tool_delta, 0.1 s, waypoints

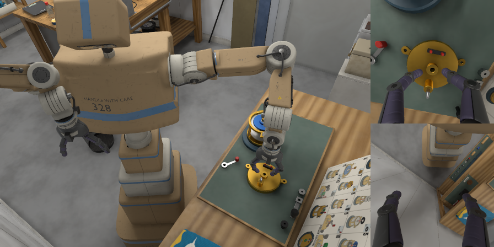R -397 714 550, 0 100 0, 100 0 2, 126, tips 0 -74 146, 0 74 147. L 235 935 578, 0 100 0, 96 0 -29, 39, tips 0 28 146, 0 -28 147. Base. Camera 999, -6 74 67, 100 8 0

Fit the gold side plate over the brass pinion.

R500500500500500500500 L499500513499500500499t500500500i500500500 B500500500
